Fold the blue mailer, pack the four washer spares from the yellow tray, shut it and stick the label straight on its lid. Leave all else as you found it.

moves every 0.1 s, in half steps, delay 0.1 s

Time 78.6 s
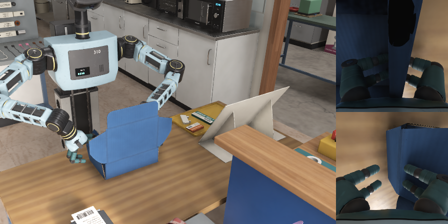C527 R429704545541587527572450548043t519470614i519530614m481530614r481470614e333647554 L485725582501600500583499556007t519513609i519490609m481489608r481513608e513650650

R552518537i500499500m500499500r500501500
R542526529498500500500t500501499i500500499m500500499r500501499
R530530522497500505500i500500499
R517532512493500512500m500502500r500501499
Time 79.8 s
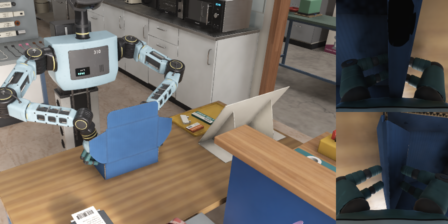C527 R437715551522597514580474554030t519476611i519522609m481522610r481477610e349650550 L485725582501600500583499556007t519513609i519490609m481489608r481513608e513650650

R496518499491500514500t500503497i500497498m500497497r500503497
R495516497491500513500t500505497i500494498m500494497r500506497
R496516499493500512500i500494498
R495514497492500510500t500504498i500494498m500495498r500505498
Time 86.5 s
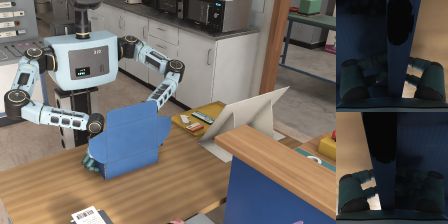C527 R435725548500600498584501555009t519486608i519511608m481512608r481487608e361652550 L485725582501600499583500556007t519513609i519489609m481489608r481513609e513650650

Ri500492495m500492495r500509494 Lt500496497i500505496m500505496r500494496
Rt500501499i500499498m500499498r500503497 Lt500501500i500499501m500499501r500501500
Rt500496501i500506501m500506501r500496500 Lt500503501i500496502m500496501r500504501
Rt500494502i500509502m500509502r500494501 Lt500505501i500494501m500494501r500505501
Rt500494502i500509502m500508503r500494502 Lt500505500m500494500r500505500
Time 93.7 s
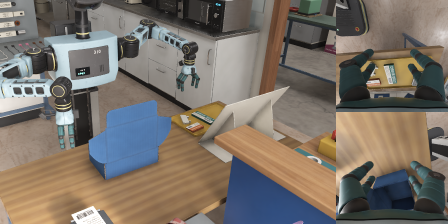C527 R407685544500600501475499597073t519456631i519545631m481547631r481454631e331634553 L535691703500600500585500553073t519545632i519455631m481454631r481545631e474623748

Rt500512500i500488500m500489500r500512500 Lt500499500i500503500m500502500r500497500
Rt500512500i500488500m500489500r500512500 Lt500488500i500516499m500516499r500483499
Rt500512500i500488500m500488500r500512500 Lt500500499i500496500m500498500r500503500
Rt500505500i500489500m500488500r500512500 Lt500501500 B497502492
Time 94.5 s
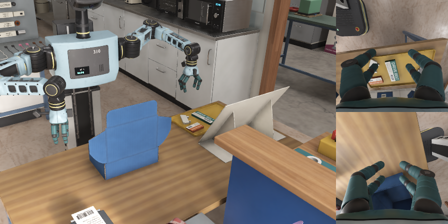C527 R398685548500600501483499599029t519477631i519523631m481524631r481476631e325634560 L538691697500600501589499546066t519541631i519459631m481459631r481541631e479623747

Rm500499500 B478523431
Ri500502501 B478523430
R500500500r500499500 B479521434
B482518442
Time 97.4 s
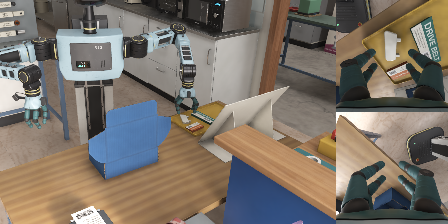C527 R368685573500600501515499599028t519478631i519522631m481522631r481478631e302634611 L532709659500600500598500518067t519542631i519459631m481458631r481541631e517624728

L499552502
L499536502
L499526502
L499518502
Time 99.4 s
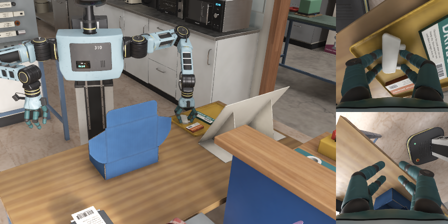C527 R368685573500600501515499599028t519478631i519522631m481522631r481478631e302634611 L531720659500600500598500519029t519520628i519475630m481471630r481528630e521626724

Lt500488496i500527490
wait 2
L500460502
L500416502e471490534
L496376493500504500500r500468488e465488541
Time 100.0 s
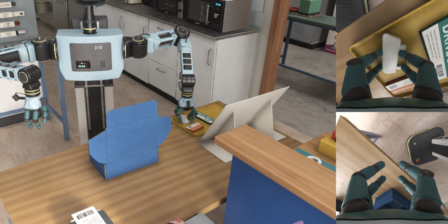C527 R368685573500600501515499599028t519478631i519522631m481522631r481478631e302634611 L531720659500600500598500519028t519519628i519475630m481472630r481528630e521626724

L487362480500506500500e475496526
L472378451500516500500
L459404421500524500500
L446438394500532500500
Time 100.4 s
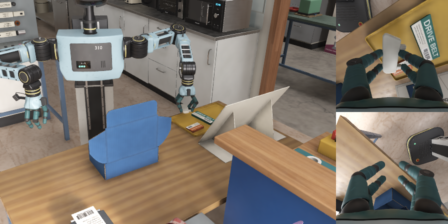C527 R368685573500600500515499599028t519478631i519522631m481522631r481478631e302634611 L530701657500600499599500516028t519520628i519475630m481472630r481528630e517624729

L434464380500536500500
L423480375500538502500
L415490376500538500500
L408494380498538500500
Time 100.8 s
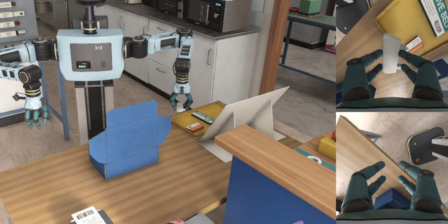C527 R368685573500600501515499599028t519478631i519522631m481522631r481478631e302634611 L521693639500600500600500498028t519520628i519475630m481472630r481528630e527627714

L404496383498538500500
L399496386498540500500
L397498389498540500500
L395498389498540500500e499524342
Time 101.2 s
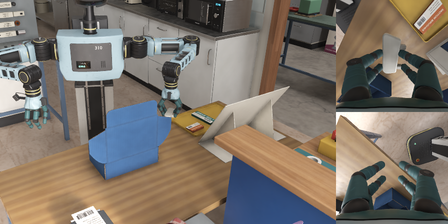C527 R368685573500600500515500599028t519478631i519522631m481522631r481478631e302634611 L508693621500600501598500478028t519520628i519475630m481472630r481528630e535631691

L394500392498538500500e485518345
L394500392498538500500
L394500394498538500500
L394498392498540500500
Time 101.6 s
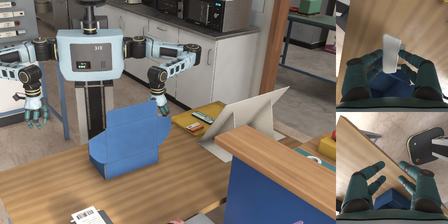C527 R368685573500600500515500599028t519478631i519522631m481522631r481478631e302634611 L492693603500600501591500458028t519520628i519475630m481472630r481528630e534634667

L394498392496538501500
L396498391496538501500
L396500391496538501500
L396500393498540500500
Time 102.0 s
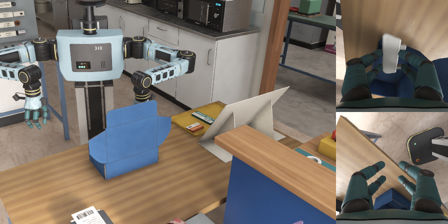C527 R368685573500600500515499599028t519478631i519522631m481522631r481478631e302634611 L476693586500600501580501441028t519520628i519475630m481472630r481528630e524636645

L396500393498540500500
L396504393498540499500
L401512396496536499500
L421546418496530499500
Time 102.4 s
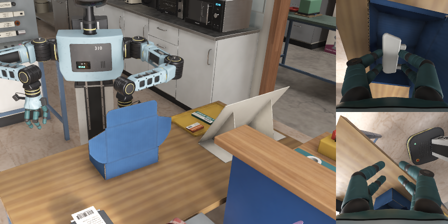C527 R368685573500600500515499599028t519478631i519522631m481522631r481478631e302634611 L460693569500600501566501425028t519520628i519475630m481472630r481528630e508637628

L445584443496520501500
L472620470
L490634486
L500618498
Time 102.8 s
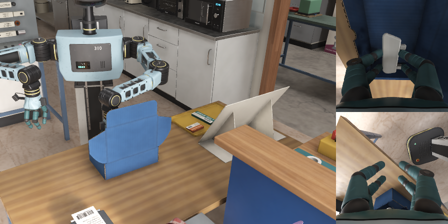C527 R368685573500600501515499599028t519478631i519522631m481522631r481478631e302634611 L449703558500600501556501417028t519520628i519475630m481472630r481528630e494641620

L504588501t500492498i500520494m500522494r500475492
L505554503t500497499i500507498m500508498r500491498
Lt500501500i500499500m500499500r500501500
Lt500503500i500497500m500497500r500503500
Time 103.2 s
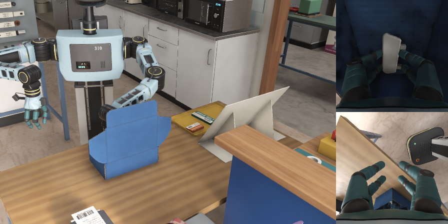C527 R368685573500600501515499599028t519478631i519522631m481522631r481478631e301634611 L448719558500600500555501417029t519520628i519475630m481472630r481529630e490648620

Lt500505500i500495500m500495500r500504500
Lt500511501i500493500m500493500r500506500
Lt500511502i500494501m500495501r500505501
Lm500499501r500501501
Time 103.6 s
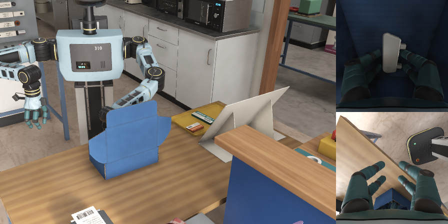C527 R368685573500600501515499599028t519478631i519522631m481522631r481478631e301634611 L448720558500600500555500417040t519526629i519470630m481467630r481533630e490649620

hold
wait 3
L503500503
L505500503
hold
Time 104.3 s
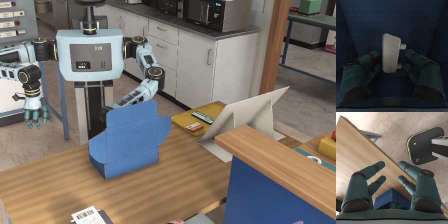C527 R368685573500600501515499599028t519478631i519522631m481522631r481478631e301634611 L449720558500600500555500417052t519534631i519466631m481466631r481534631e490649620

hold
hold
L503452503
L503406503
L509366510
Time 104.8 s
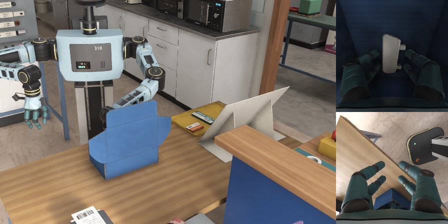C527 R368685573500600501515499599028t519478631i519522631m481522631r481478631e302634611 L449720558500600500555500417052t519534631i519466631m481466631r481534631e491648620

L520362522t500506500i500494500m500494500r500506500
L550390548t500511500i500490500m500490500r500510500
L581428571502498500500e597462553
L606464592502496500500m500494500
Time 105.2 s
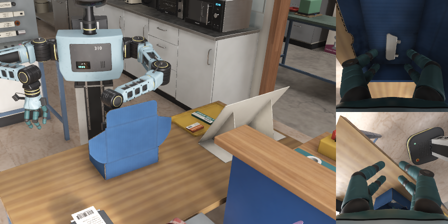C527 R368685573501600501515499599028t519478631i519522631m481522631r481478631e301634611 L451700560500600499555499417062t519539631i519462631m481462631r481539631e498640622

L617482602
L620494607502494500500
L620496607
L620498607504494499500
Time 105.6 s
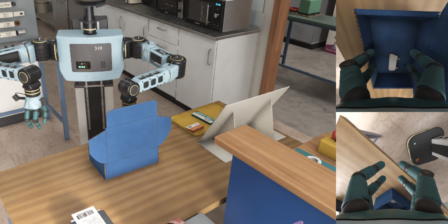C527 R368685573501600501515499599028t519478631i519522631m481522631r481478631e301634611 L468695574500600498557499418072t519545631i519456631m481456631r481544631e516637634

L620500607
L621500609504494501500
L621500609
L620498607502494500500
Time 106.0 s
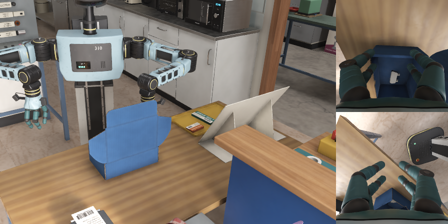C527 R368685573501600501515499599028t519478631i519522631m481522631r481478631e301634611 L486695590500600499559499419072t519545631i519456631m481456631r481544631e529636654

L620498607
L618498607502496500500
L618498607502496500500
L620498607502494500500
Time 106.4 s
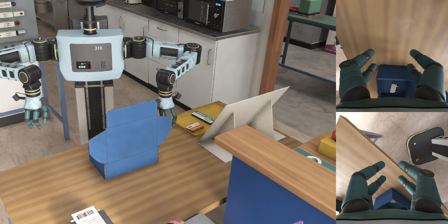C527 R368685573500600501515499599028t519478631i519522631m481522631r481478631e302634611 L505695606500600499561499421072t519545631i519456631m481456631r481544631e535634677

L620498607
L620498607502494500500
L618498607e471480612
L618498607502494500500e467486601
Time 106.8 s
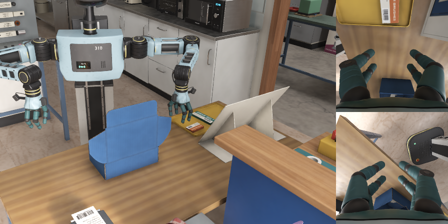C527 R368685573500600501515499599028t519478631i519522631m481522631r481478631e302634611 L523695622499600499563500423072t519545631i519456631m481456631r481544631e534630698

L613498601
L582498575
L548498546
hold
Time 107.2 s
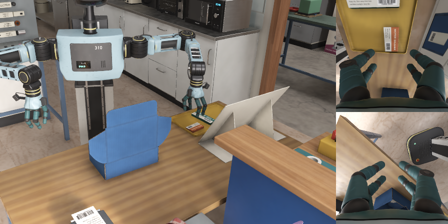C527 R368685573500600501515499599028t519478631i519522631m481522631r481478631e302634611 L541695637499600499565500424072t519545631i519456631m481456631r481544631e529628712

hold
hold
hold
hold
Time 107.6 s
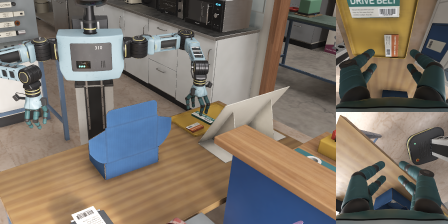C527 R368685573500600501515499599028t519478631i519522631m481522631r481478631e302634611 L543695639499600500565500424072t519545631i519456631m481456631r481544631e528627713

hold
L498500500
L496500499
hold
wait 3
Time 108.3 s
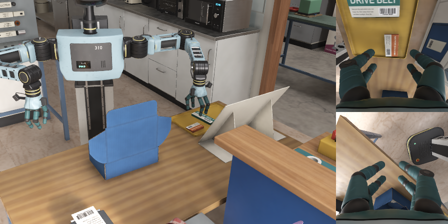C527 R368685573500600501515499599028t519478631i519522631m481522631r481478631e302634611 L543695639499600500565500424072t519545631i519456631m481456631r481544631e528627713

L499526502
L499554502
L499578502
L499588502
L499592502
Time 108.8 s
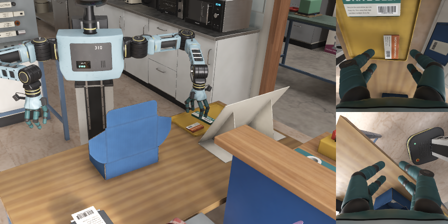C527 R368685573500600500515499599028t519478631i519522631m481522631r481478631e302634611 L543701639499600500565501424072t519545631i519456631m481456631r481544631e529627712

L497590503
L497572503
L497552503
L499536502
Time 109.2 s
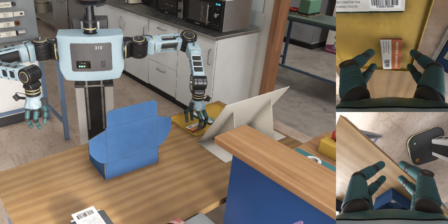C527 R368685573500600500515499599028t519478631i519522631m481522631r481478631e302634611 L543715639499600500565501424072t519545631i519456631m481456631r481544631e531628707

L498526500
L499518502
hold
hold
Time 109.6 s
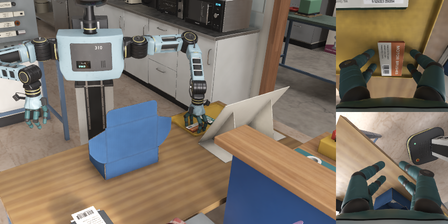C527 R368685573500600500515499599028t519478631i519522631m481522631r481478631e302634611 L543720639499600500565500424072t519545631i519456631m481456631r481544631e531629705

Lt500494500i500506500m500505500r500495500
hold
Lt500494500m500505500
Lt500494500i500506500m500506500r500494500
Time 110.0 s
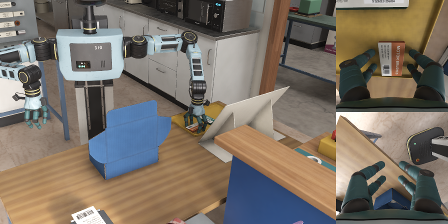C527 R368685573500600501515499599028t519478631i519522631m481522631r481478631e302634611 L543720639500600500565500424067t519541630i519458631m481457631r481543631e531629705

hold
Lt500494500i500506500m500506500r500495500
Lt500495501i500506501r500494501
Lt500495501m500505501
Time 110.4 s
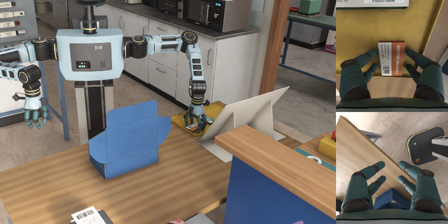C527 R368685573500600501515499599028t519478631i519522631m481522631r481478631e302634611 L543720639500600500565500424059t519537630i519461630m481460631r481540631e531629705

Lt500495500i500505500m500505500r500495500
Lt500495500i500505500m500505500r500495500
Lt500495500i500505500m500505500r500495500
Lt500495500i500505500m500505500r500495500
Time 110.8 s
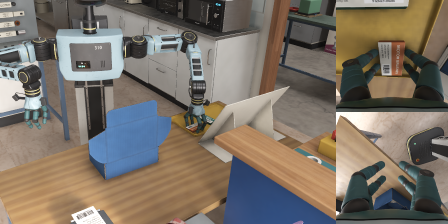C527 R368685573500600501515499599028t519478631i519522631m481522631r481478631e302634611 L543720639500600500565500424053t519533631i519464631m481464631r481536631e531629705

Lt500495500i500505500m500505500r500495500
Lt500495500i500505500m500505500r500495500
Lt500500501i500505500r500495500
Lt500501500i500500501m500499500r500495500
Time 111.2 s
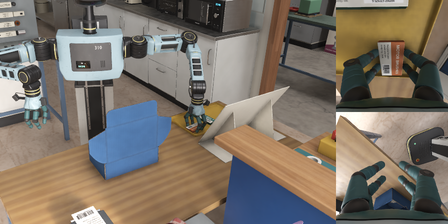C527 R368685573500600501515499599028t519478631i519522631m481522631r481478631e302634611 L543720639500600500565500424048t519530631i519467631m481468631r481532631e531629705

L500508502t500499500m500501500r500499500
Lt500491498i500513498m500513498r500487498
Lt500483495i500525493m500526493r500475493
Lt500477493i500535488m500534488r500466488
hold
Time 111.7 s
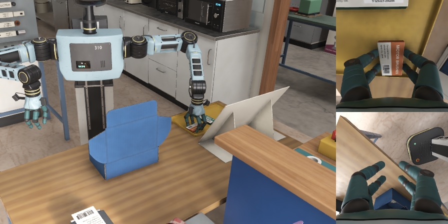C527 R368685573500600501515499599028t519478631i519522631m481522631r481478631e302634611 L543720639500600500565500424044t519528630i519468631m481469631r481530631e531629705

Lr500468488
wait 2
L500462502e493502522
L498416500
L492374494
L480360484
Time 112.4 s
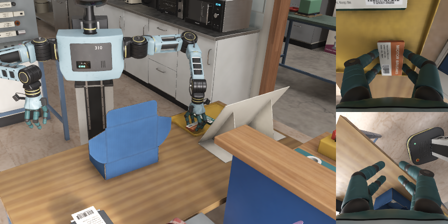C527 R368685573500600501515499599028t519478631i519522631m481522631r481478631e302634611 L543716639499600500566500424044t519528630i519468631m481469631r481529631e531629707

L458378461500502500500
L435404435500504500500
L415438413
L401462402500506500500
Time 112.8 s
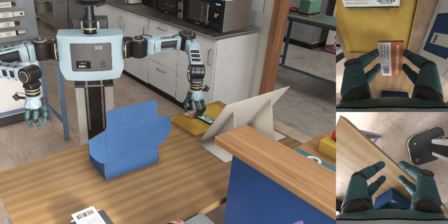C527 R368685573500600500515500599028t519478631i519522631m481522631r481478631e302634611 L538697634500600499565499424044t519528630i519468631m481469631r481529631e530628709

L390480401500506500500
L385488404500506500500
L379492408500506500500
L376494411500506500500
